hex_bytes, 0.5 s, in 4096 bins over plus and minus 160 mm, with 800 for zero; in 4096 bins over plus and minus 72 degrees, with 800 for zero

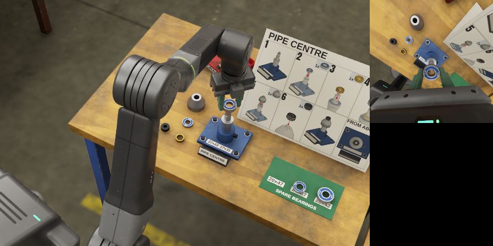R 137 1091 871, 0 100 0, 96 0 28, 41. Base. Camera 1266, 1 81 59, 100 -1 0

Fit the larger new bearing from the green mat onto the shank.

80680298E800800800B76800800800
